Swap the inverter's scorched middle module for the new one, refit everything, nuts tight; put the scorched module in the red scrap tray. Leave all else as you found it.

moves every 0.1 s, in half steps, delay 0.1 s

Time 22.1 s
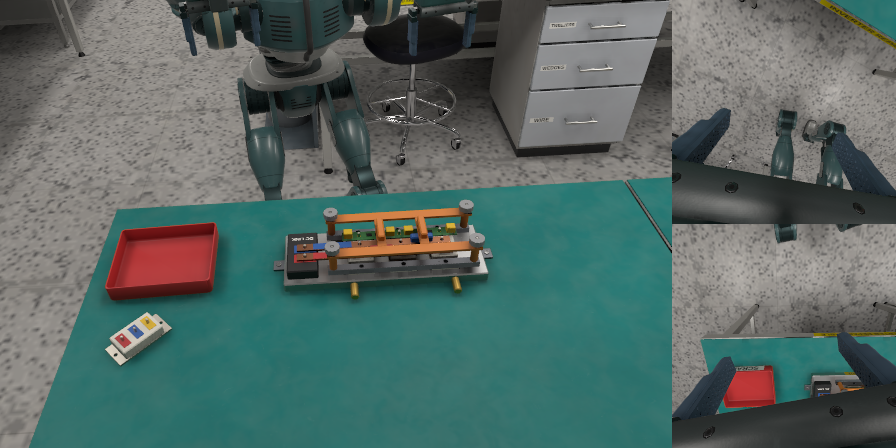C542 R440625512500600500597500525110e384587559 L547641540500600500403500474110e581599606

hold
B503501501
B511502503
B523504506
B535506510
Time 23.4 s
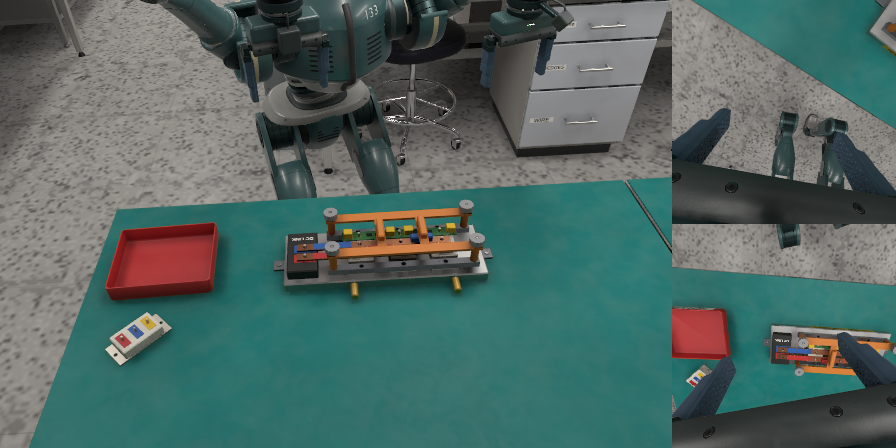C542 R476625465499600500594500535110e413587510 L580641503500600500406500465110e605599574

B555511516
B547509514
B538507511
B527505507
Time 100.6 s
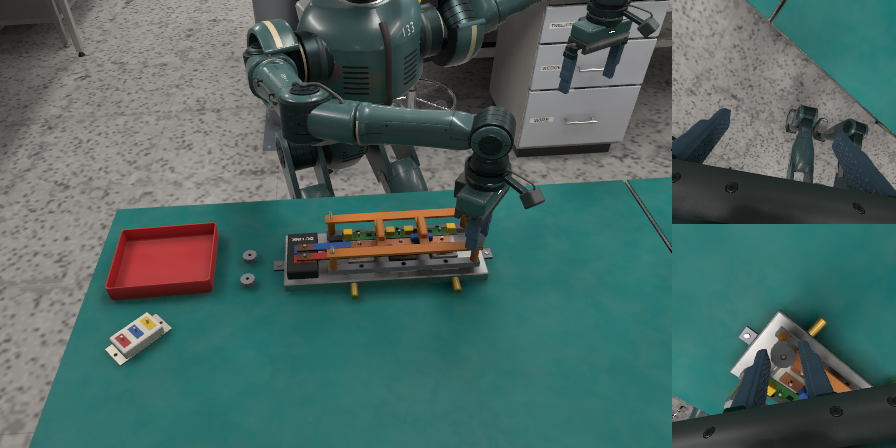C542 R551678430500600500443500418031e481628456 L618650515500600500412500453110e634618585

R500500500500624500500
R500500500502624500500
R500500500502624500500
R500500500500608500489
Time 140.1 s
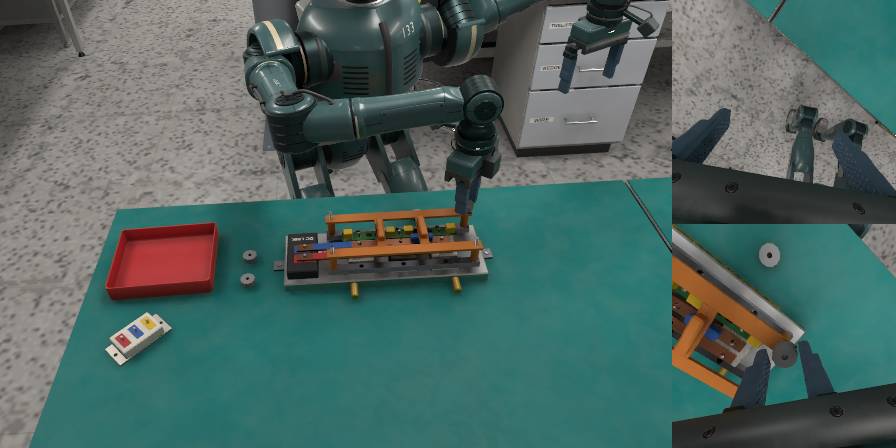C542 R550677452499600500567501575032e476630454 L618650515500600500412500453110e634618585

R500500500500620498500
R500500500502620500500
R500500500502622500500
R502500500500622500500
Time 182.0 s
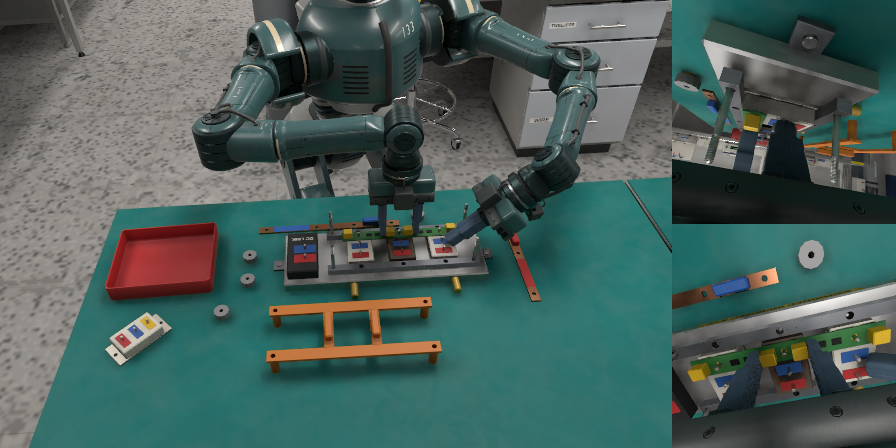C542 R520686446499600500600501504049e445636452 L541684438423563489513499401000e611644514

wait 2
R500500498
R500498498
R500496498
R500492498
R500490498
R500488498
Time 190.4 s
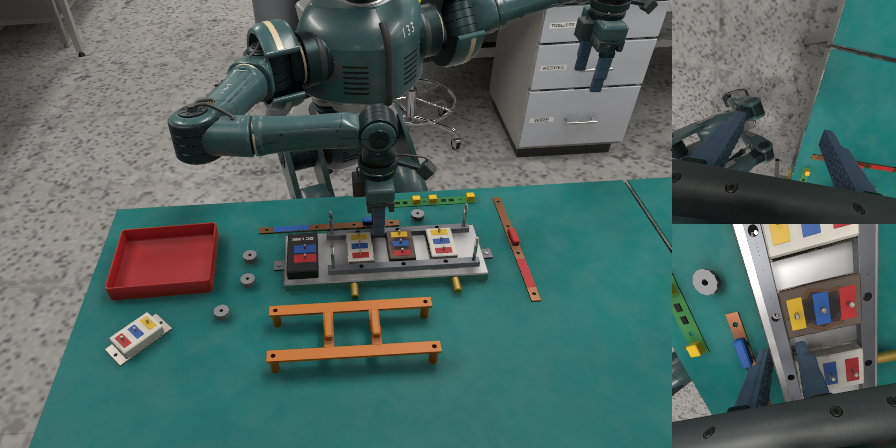C542 R510687450500600500504500400027e435634454 L618648514498600499502499400080e636624581

hold
R500508500498500500500
R500516500
R500522500
R500520500
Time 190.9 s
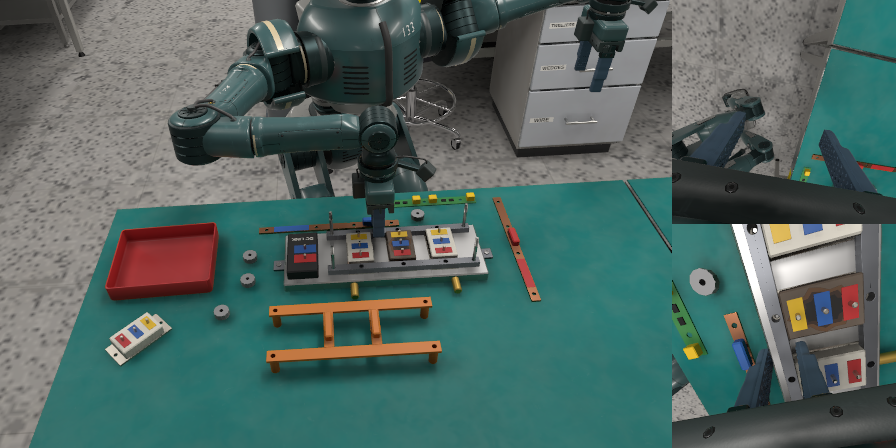C542 R510689450500600500504500400027e435635454 L618648514498600499502499400080e636624581

R500512500
R500504500
hold
R500500500500500502480
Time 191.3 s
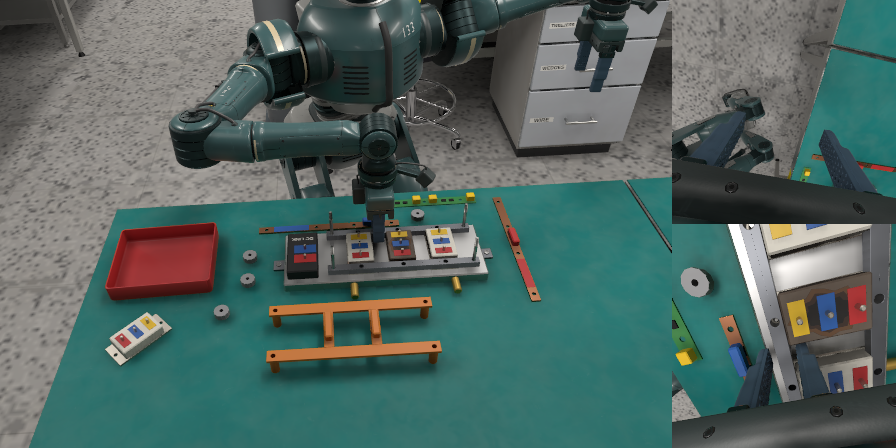C542 R510691450500600500504500400027e435636454 L618648514498600499502499400080e636624581

hold
R500500500500500500500
hold
hold
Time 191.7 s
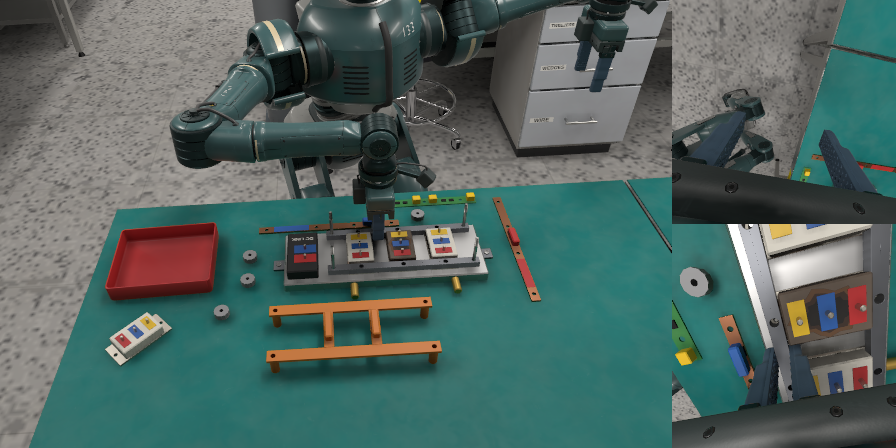C542 R510691450499600500504500400014e435636454 L618648514498600499502499400080e636624581

hold
R502490500
R500478500
R500466500
R500464500 L500500500
R502464500
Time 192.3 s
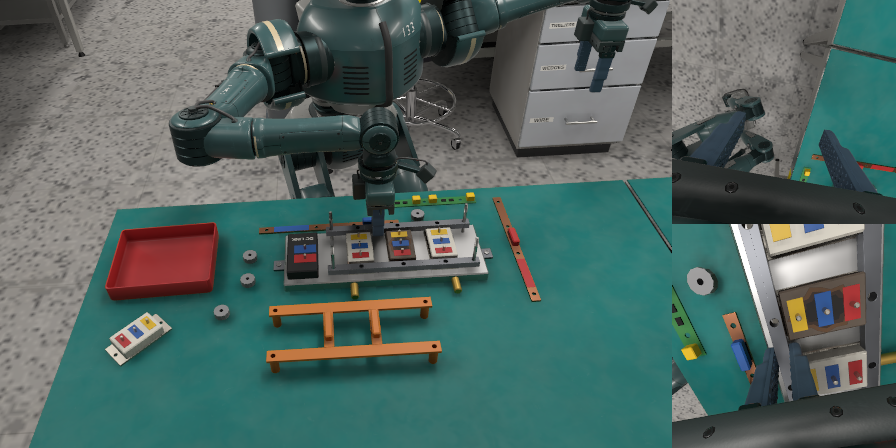C542 R510688450499600500504500400013e435635454 L618648514498600499502499400080e636624581

R502464500e502480502
R500464500e498476504
R498466500
R500466500
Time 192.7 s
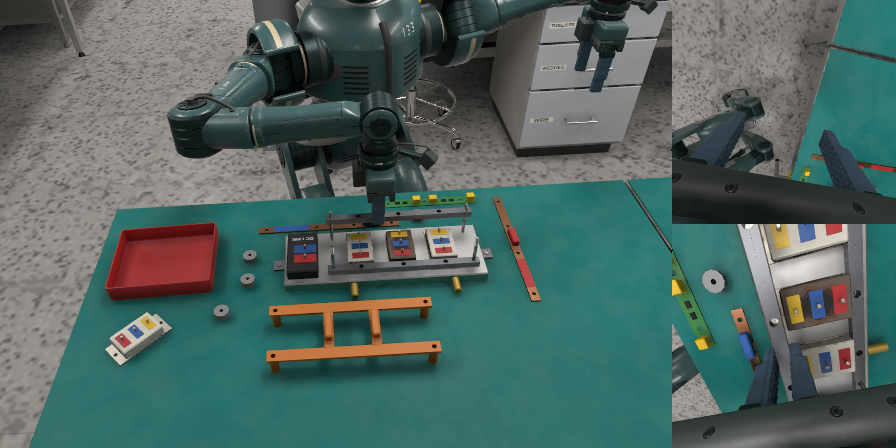C542 R510681450499600500504500400013e436631454 L618648514498600499502499400080e636624581

R500464500
R488462501
R470462506
R437472513
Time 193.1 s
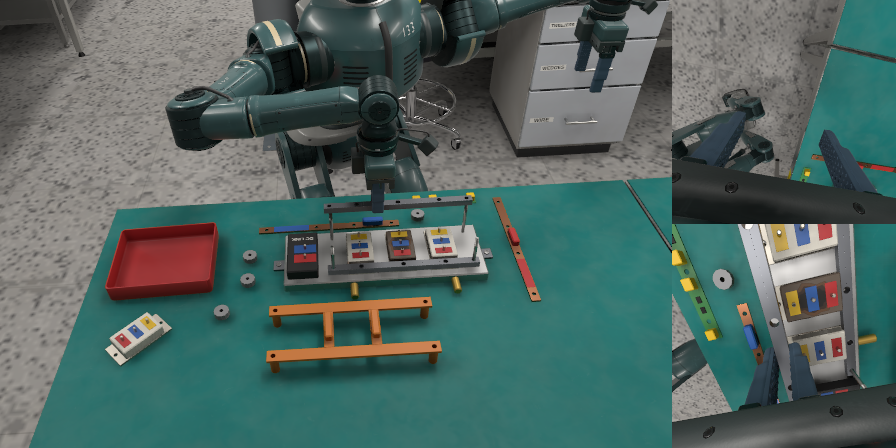C542 R509674450499600500504500400013e435628455 L618648514498600499502499400080e636624581

R409490519
R393506522
R389514522
R391520522
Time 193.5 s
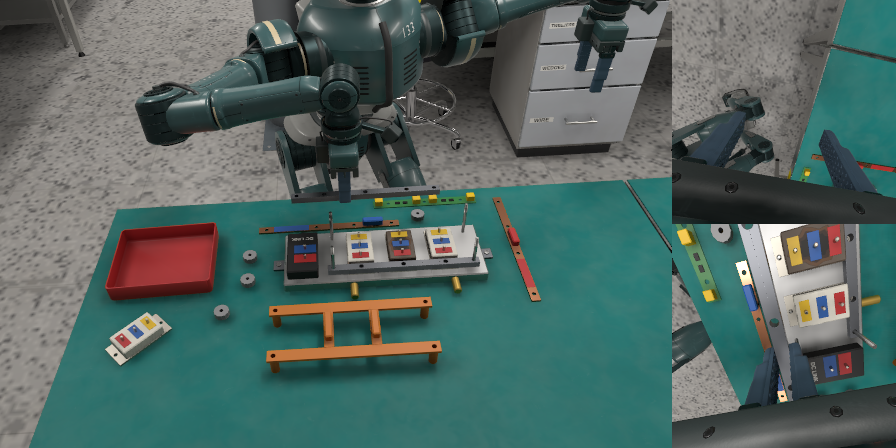C542 R492671454500600499504499400013e419629462 L618648514498600499502499400080e636624581

R389522522
R389522522
R391520522
R391520522
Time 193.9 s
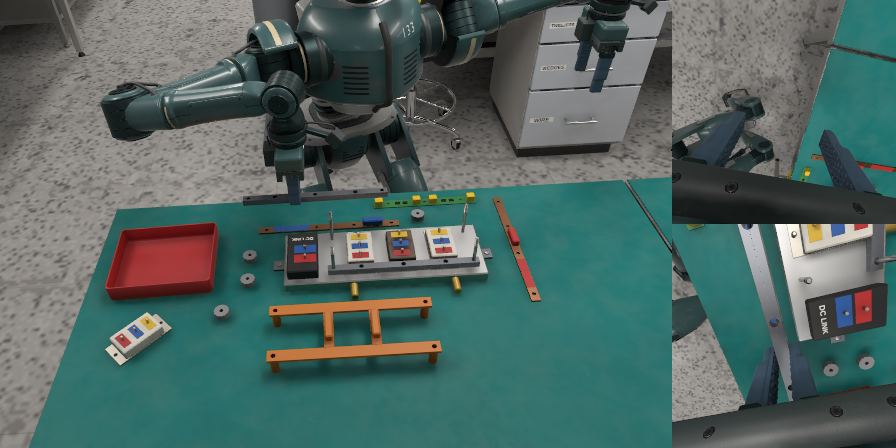C542 R469675459500600500504500400013e398636477 L618648514498600499502499400080e636624581

R391520522
R391522522
R391522522500500498500e460536622
R391520520
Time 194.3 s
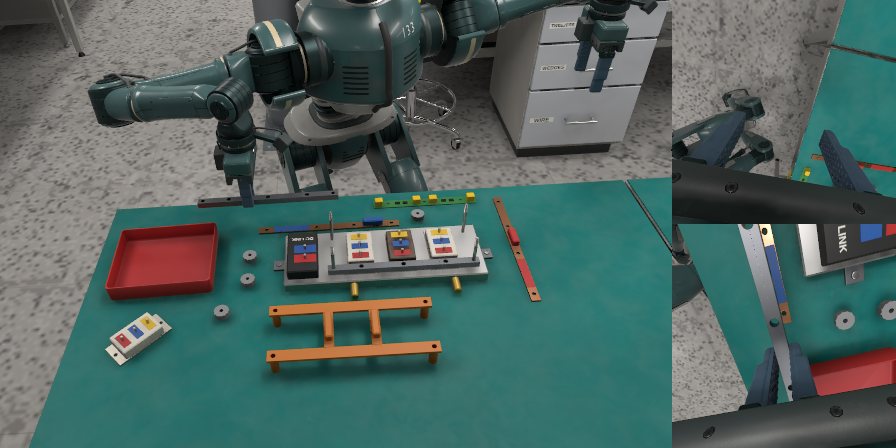C542 R446680464500600500504500400013e384643501 L618648514498600499502499400080e636624581

R393522522e480520621
R391524522e490492618
R393526520
R399534519
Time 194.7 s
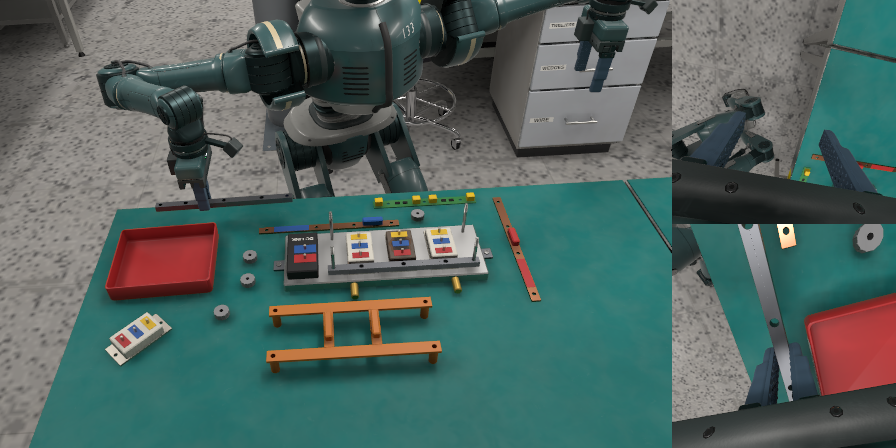C542 R423685468500600500504500400013e379647527 L618648514498600499502499400080e636624581

R411544517
R441546511
R472540505
R492528502
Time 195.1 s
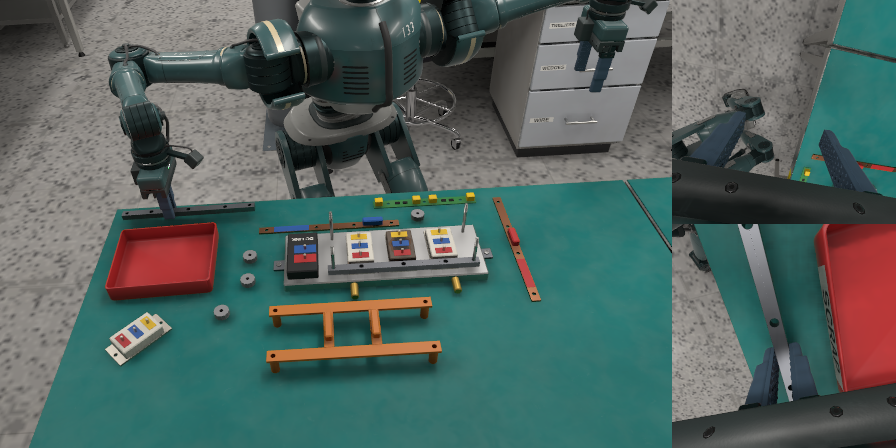C542 R405694472500600500504500400013e380646542 L618648514498600499502499400080e636624581

R500518500
hold
hold
hold
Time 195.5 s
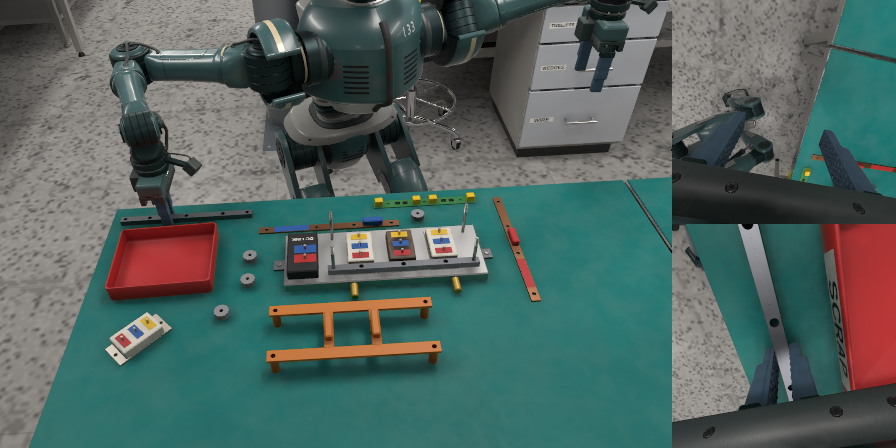C542 R404697472500600500505500400013e380646543 L618648514498600499502499400080e636624581

R502504500
R502500500500500500513e500508502
R502498500
hold
hold
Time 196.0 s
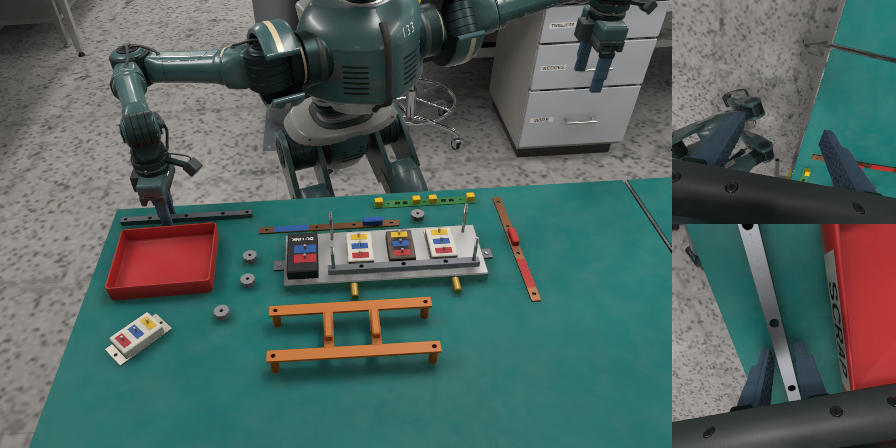C542 R404697472499600500505500400026e380647543 L618648514498600499502499400080e636624581

hold
hold
R500482500
R504464498
R520448493
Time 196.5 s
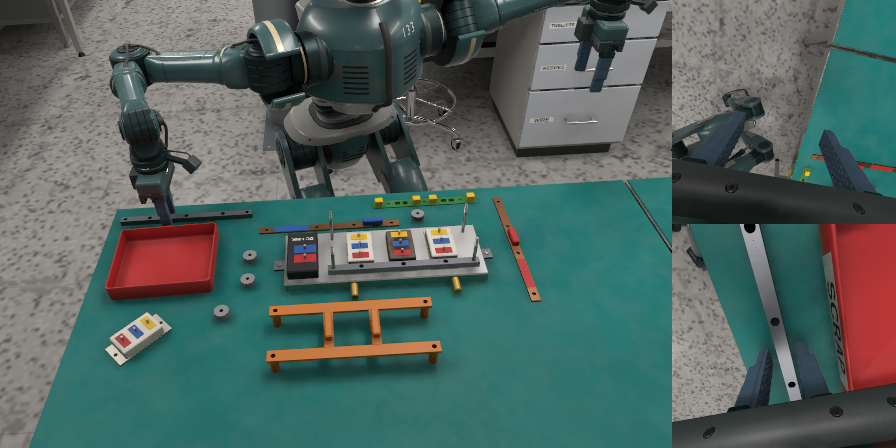C542 R404695472500600500504500400026e380647543 L618648514498600499502499400080e636624581

R541442484e492476460
R567450473e489474435
R586466464
R596478459
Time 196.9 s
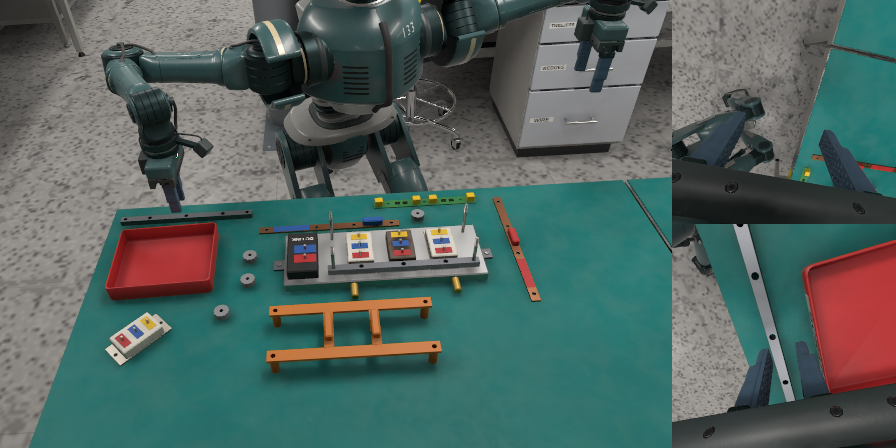C542 R414684468499600500505500400026e379643535 L618648514498600499502499400080e636624581

R600486459
R602490461
R602494461
R598492459
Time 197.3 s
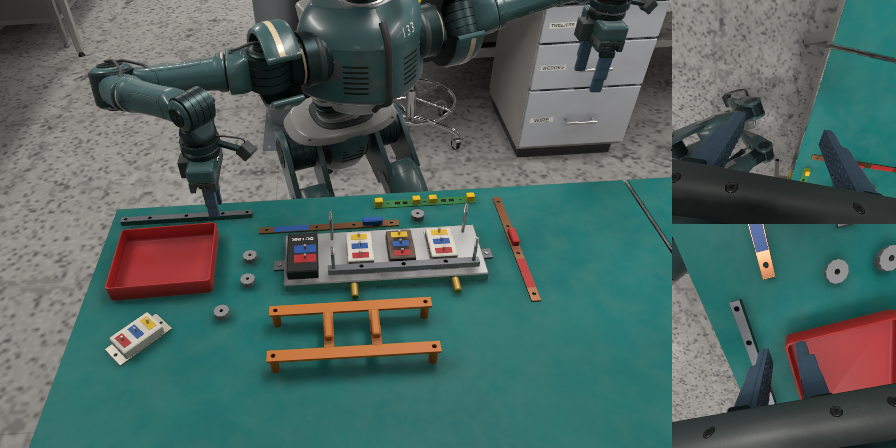C542 R435681459499600500505500400026e381641512 L618648514498600499502499400080e636624581

R600492457
R600492459
R600492459e563494399 Le500500498
R598492459
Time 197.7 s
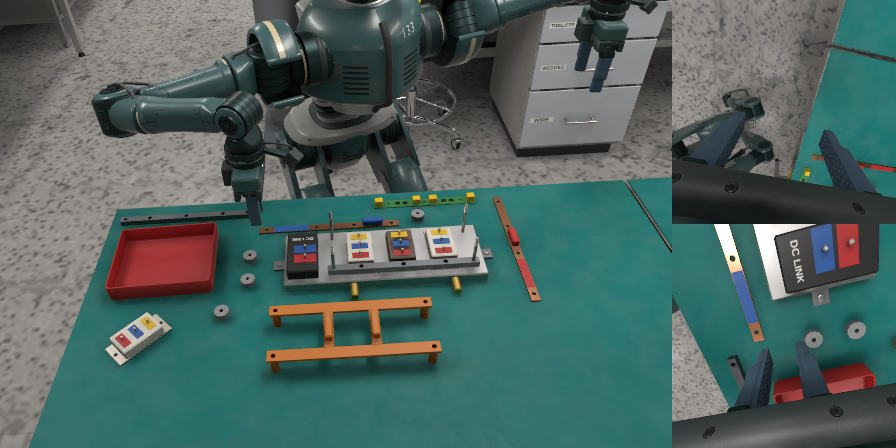C542 R457679451499600500504500400026e391642487 L618648514498600499502499400080e636624581

R600492459
R600494459
R600492459
R600492459
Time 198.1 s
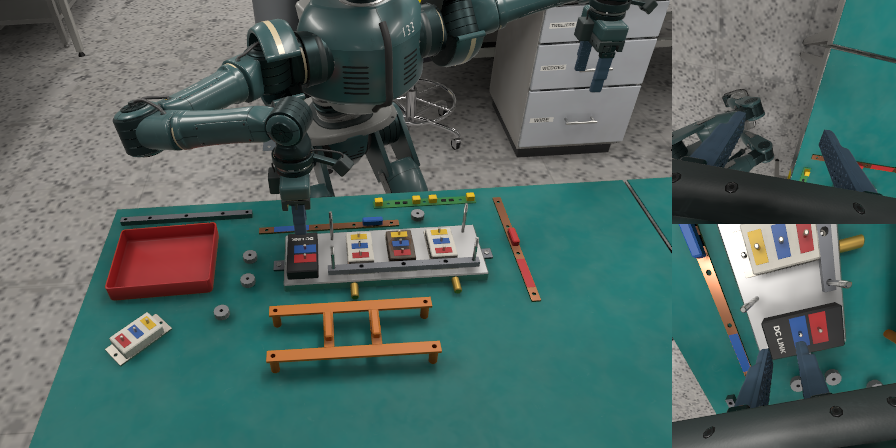C542 R477678442499600500504500400026e407640469 L618648514498600499502499400080e637624581

R600492459
R600498459
R598506461
R586522464
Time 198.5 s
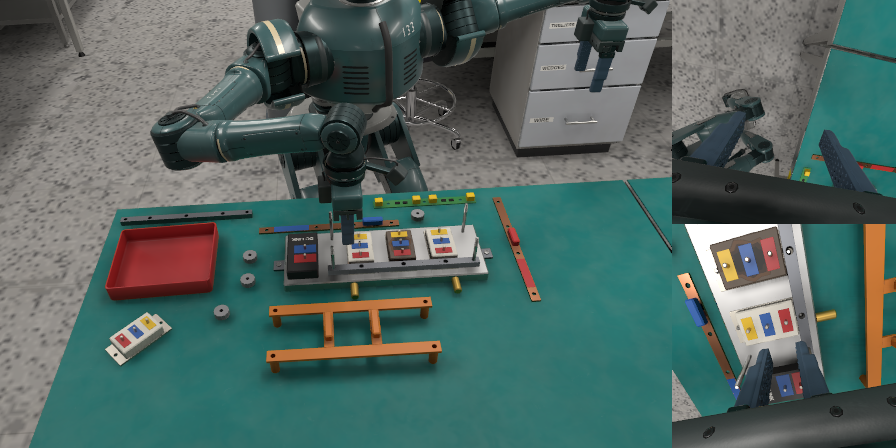C542 R499677433499600500504500400026e427639457 L618648514498600499502499400080e637624581

R570536470e561506483
R541542480e534506492
R518540491e512512497 Le498494502
R502524498
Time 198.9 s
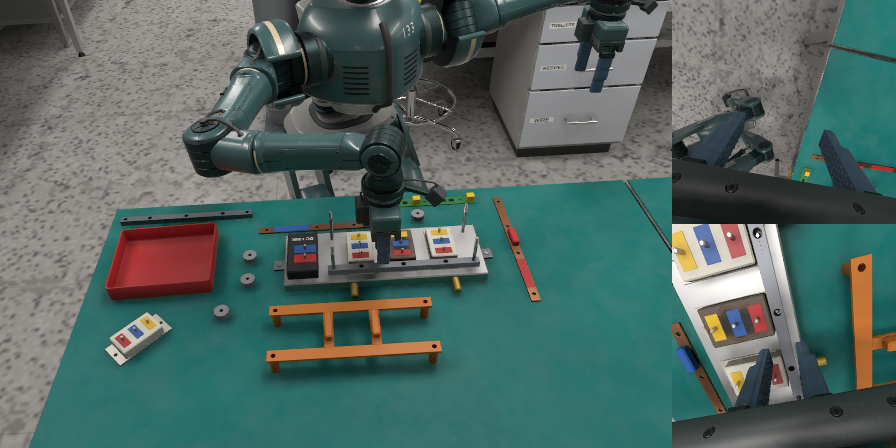C542 R511684428499600500504500400026e441640452 L618648514498600499502499400080e636624581

hold
hold
R500500500
R500502500
R500510500
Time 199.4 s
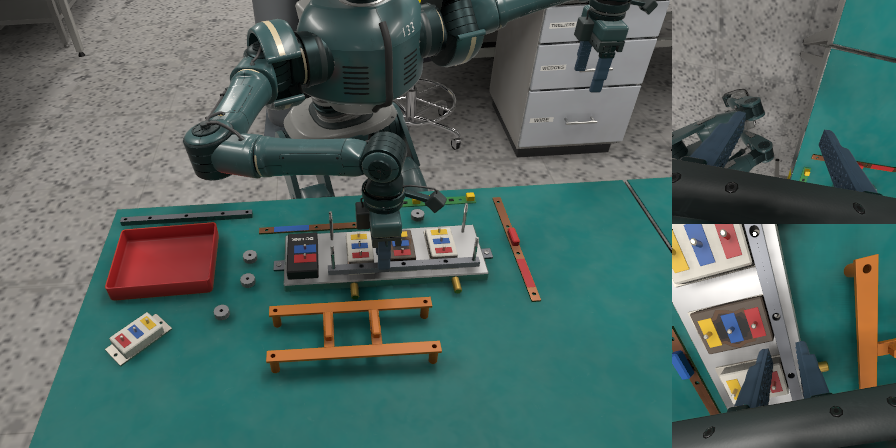C542 R511686428500600500504500400026e441641452 L618648514498600499502499400080e636624582

R500520500
R500524500
R500522500
R500514500
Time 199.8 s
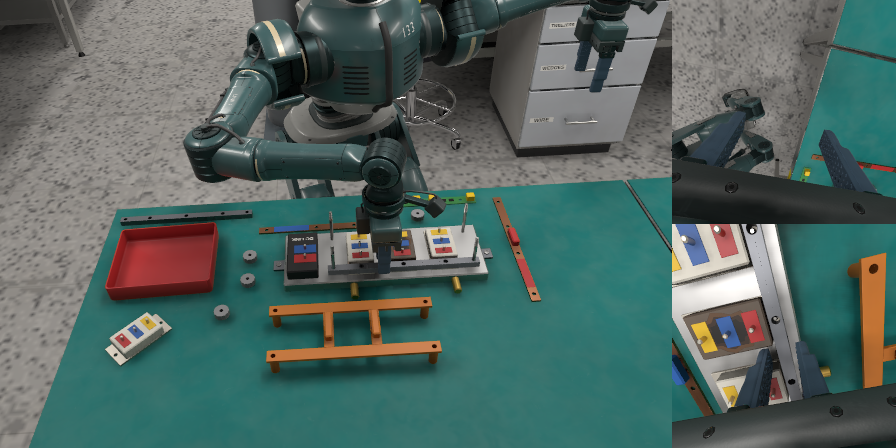C542 R511690428500600500505500400026e441643452 L618648514498600499502499400080e636624582

hold
hold
R500500500500502500480
hold
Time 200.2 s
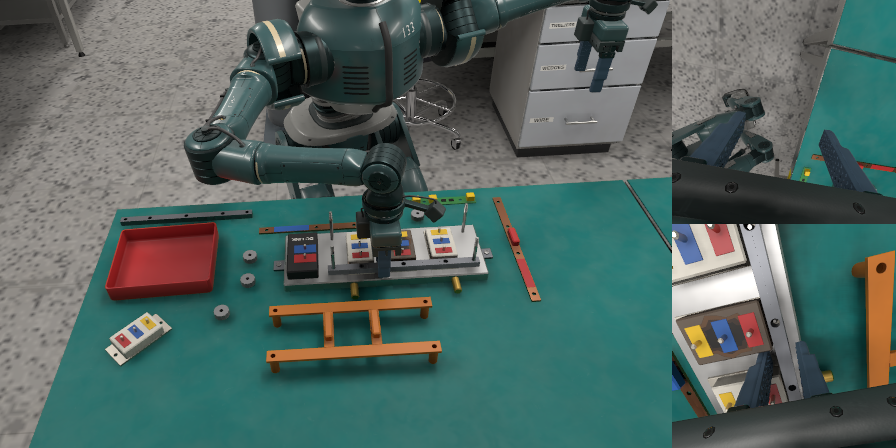C542 R511691428500600499505500400026e441643452 L618648514498600499502499400080e636624582

hold
hold
hold
hold
R500488500
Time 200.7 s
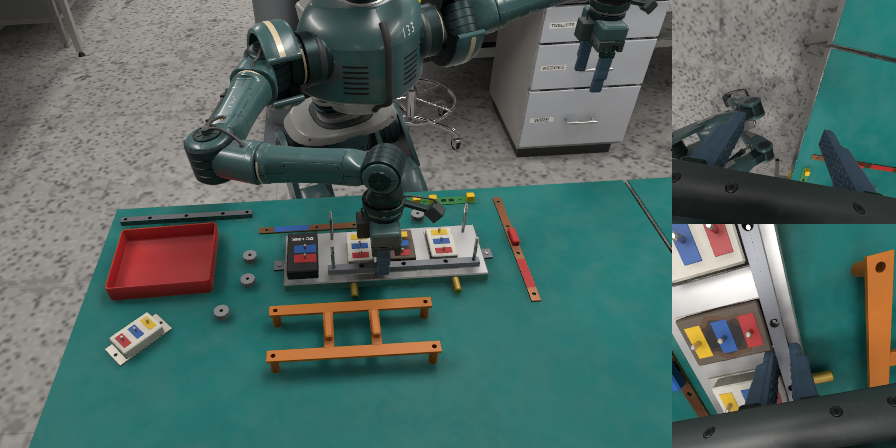C542 R511691428500600499504499400013e441643452 L618648514498600499502499400080e636624582

R500476500
R500466500
R500462500
R500462500
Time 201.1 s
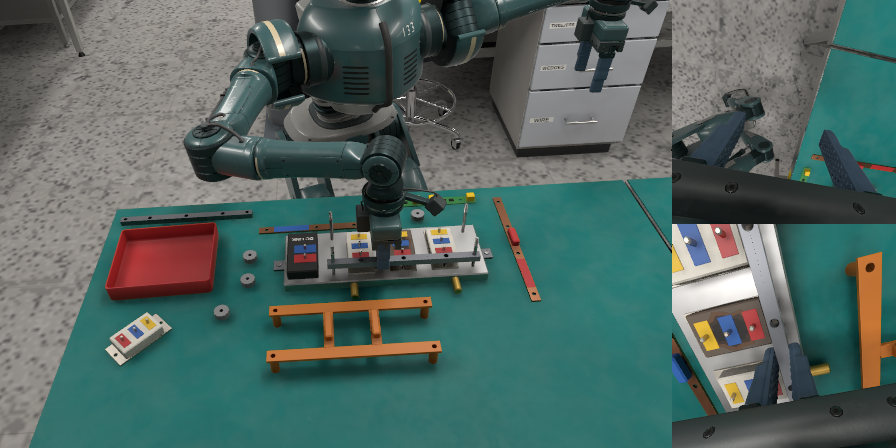C542 R511687428499600499504500400013e441642452 L618648514498600499502499400080e636624582

R500464500500500498500
R500464500
R500466500
R500464500
